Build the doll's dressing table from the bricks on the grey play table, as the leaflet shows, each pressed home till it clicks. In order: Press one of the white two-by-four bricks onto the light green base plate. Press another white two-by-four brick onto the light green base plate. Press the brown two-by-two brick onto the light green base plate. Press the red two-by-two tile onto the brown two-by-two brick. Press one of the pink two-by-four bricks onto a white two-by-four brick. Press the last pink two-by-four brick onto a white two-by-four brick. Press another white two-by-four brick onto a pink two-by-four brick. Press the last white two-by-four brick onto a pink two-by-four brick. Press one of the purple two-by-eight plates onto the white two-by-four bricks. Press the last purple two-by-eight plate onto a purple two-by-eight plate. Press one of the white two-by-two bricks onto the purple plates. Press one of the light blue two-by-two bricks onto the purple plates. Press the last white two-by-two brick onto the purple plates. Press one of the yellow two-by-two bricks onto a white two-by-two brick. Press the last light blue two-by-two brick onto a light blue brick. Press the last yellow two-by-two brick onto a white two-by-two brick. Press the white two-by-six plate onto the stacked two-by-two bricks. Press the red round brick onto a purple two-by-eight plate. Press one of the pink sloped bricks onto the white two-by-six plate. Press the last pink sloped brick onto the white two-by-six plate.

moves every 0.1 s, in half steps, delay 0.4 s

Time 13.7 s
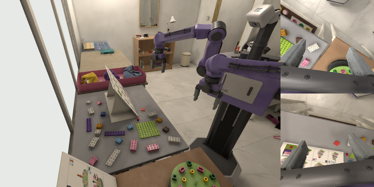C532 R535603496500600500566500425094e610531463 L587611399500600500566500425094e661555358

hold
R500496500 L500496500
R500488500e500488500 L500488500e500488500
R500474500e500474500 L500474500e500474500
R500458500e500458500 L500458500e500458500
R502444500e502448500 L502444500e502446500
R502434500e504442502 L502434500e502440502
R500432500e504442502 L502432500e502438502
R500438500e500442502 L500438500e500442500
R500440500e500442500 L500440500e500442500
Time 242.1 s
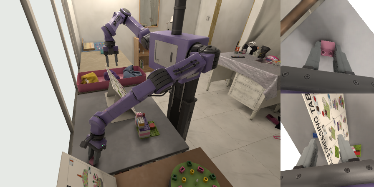C532 R454588479500600500597500524048e470516559 L443667354479593469417500556030e523569382

L598428577501462498500e512360507
L614432590501454498500e513360527
L626436598499450497500e512368544
L630438599499446497500
L632438600499444497500
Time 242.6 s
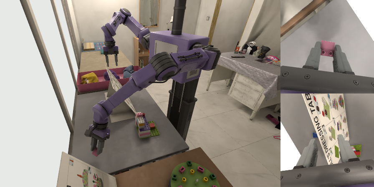C532 R454588479500600500597500524048e470516559 L449654360482593467412499547030e524552379

L631440602499442497500
L630440604501444498500
L630442605501446498500e533414568
L624446599501452498500
L612454590500460496500
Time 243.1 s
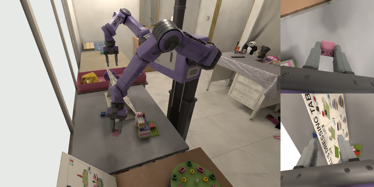C532 R454588479500600500597500524048e470516559 L473641379493593463401499515030e526525387

L589472572500470496500
L560498549
L533512529501490498500
hold
L504508506
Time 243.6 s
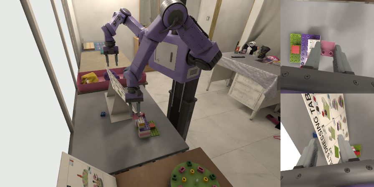C532 R454588479500600500597500524048e470516559 L497630399506593463402499482030e532508401

hold
hold
hold
L499506497500498500500
L498514495
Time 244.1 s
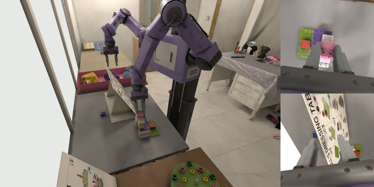C532 R454588479500600500597500524048e470516559 L503631404509593464403500476030e533506405

L500526496
L500532496e480524490
L500530500e483526482
L499524502e488522478
L499518502e491516485
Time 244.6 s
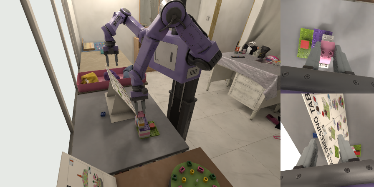C532 R454588479500600500597500524048e470516559 L503632403510593464403500475030e532506405

L499514502
L500514500
L499514502
L502518501
L500522500502500501500
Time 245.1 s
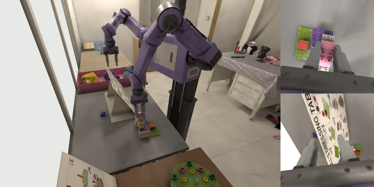C532 R454588479500600500597500524048e470516559 L502637403510593464403500475030e529511403

hold
hold
L500516500
L500510500
hold
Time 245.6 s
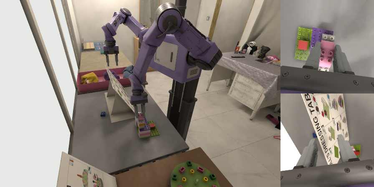C532 R454587479500600500597500524048e470516559 L502638403510593464403500476030e528512403

hold
hold
hold
L500512500
L500516500
L500520500e489514500
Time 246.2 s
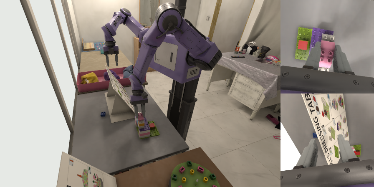C532 R454588479500600500597500524048e470516559 L502638403510593464403501476030e529512403

L500524500e489518495
L500526500e489518495
L500524500e490516498
L500516500e493510495
L500510500e498506490
L500508500e499506491
Le498506495
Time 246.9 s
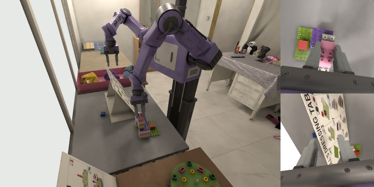C532 R455587479500600500597500524048e470516559 L502638403509593464403500476030e528513401

hold
hold
hold
hold
L500512500
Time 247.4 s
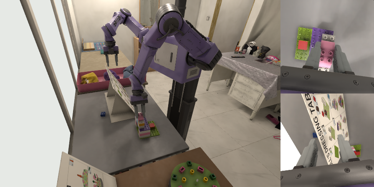C532 R454588479500600500597500524048e470516559 L502638403509593464403501476030e529513399

L500514500
L500518500
L500522500499500502500
L500526500
L500530500
hold
L500528500
L500518500
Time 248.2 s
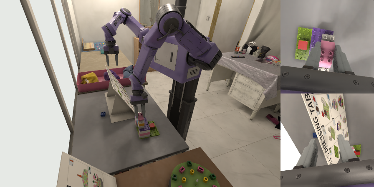C532 R455587479500600500597500524048e470516559 L502638403509593464403500476030e529513399

L500508500
L500506500
hold
L500506500499498502500
hold
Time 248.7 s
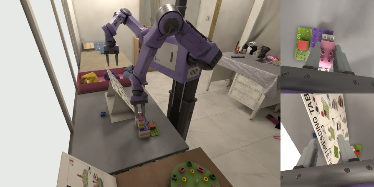C532 R455588479500600500597500524048e470516559 L502638403509593464403500476030e528513399

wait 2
L500502500499498502510
L500498500499498502507
L500490500
L500480500
L500474500
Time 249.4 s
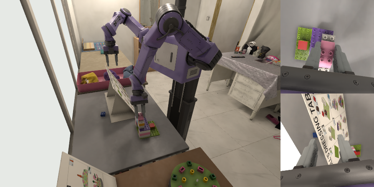C532 R454587479500600500597500524048e470516559 L502638403509593464403500476030e529513400

L502472501
L500480500504500500500
L500490500510500502500
L501498498518500503500e521500448
L501502498526500506500
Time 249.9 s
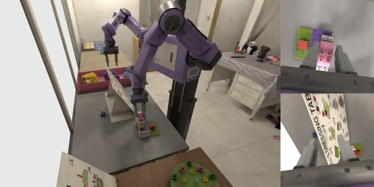C532 R454587479500600500597500524048e470516559 L502635403508593464403499476037e530511400

L501504498531500509500
L500504500535500510500
L500502500537500509500
L501500503536500508500
L502500501529500508500
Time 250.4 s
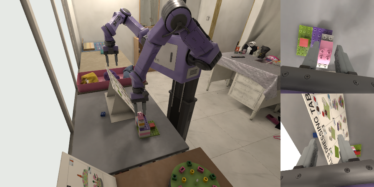C532 R454588479500600500597500524048e470516559 L502634403507596473403500476037e534509393

L500500500521500507500
hold
L500500500
hold
hold
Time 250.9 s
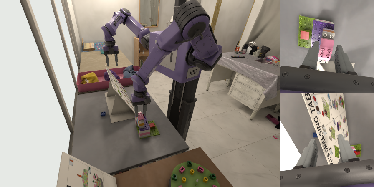C532 R454588479500600500597500524048e470516559 L503634403501600496403500475037e543512377

hold
L500500500500500500477
hold
hold
hold
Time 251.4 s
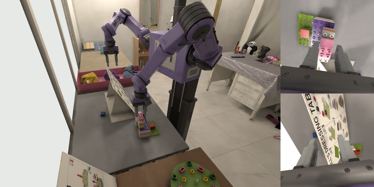C532 R454588479500600500597500524048e470516559 L502634403500600499403499475037e545513374

L500502500
L500506500
L500510500
L500512500
L500512500
L500510500
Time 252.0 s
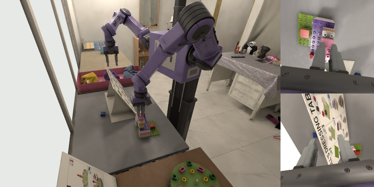C532 R454588479500600500597500524048e470516559 L502634403500600499403499475014e545513374

L501512498
L501516498
L501518498
hold
L501512498
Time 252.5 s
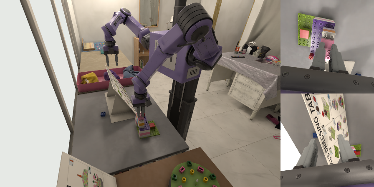C532 R454587479500600500597500524048e470516559 L503635403499600499403499475015e544514374

L501506498
L501502498
hold
L501502498500500500500
hold
hold
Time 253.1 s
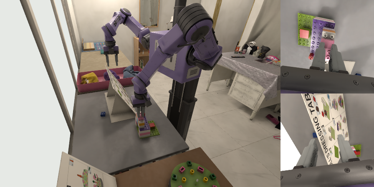C532 R454588479500600500597500524048e470516559 L503636403500600500403499475015e544514374

hold
L501504498
L501508498
L501510498e495510496
L501514498
L501518498
L501520498
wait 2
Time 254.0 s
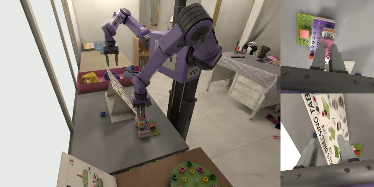C532 R454587479500600500597500524048e470516559 L503636403499600500403499475015e544514374

L501512498
L501504498
L501502498
hold
hold
hold
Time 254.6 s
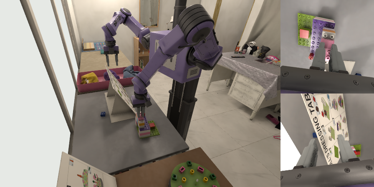C532 R454588479500600500597500524048e470516559 L503636403499600500403499476015e545515373

hold
L502486496
L503470488
L507456462
L511448431500500500540
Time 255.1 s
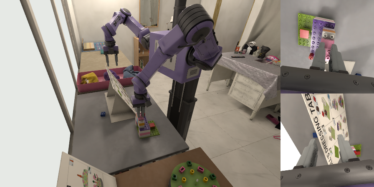C532 R454588479500600500597500524048e470516559 L503636403500600500403500475015e545515373

L518442395500500500540
L522438368501500498540e619502437
L525436357501500498539e624510441
L526440359e615514452
L522448379e591514468
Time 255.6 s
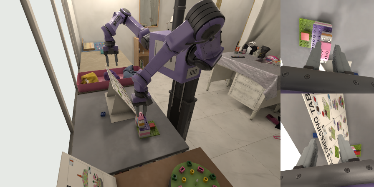C532 R454588479500600500597500524048e470516559 L503629397499600500403499475044e551512370

L517460407
L510476444
L505488472
L502496490
hold
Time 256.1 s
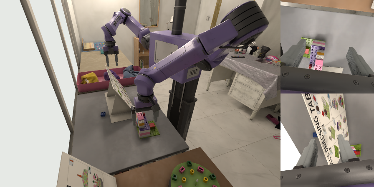C532 R454588478500600500597500524048e470516559 L508617371500600501403500475094e574513360

hold
hold
hold
hold
hold
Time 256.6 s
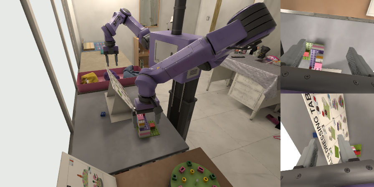C532 R454588479500600500597500524048e470516559 L509615366500600500403500475094e579514358

hold
hold
hold
hold
hold
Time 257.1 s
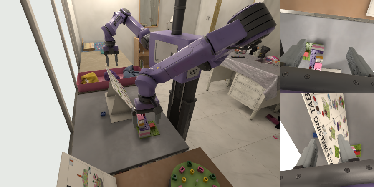C532 R454588479500600500597500524048e470516559 L509615366500600500403500475094e579514358

done
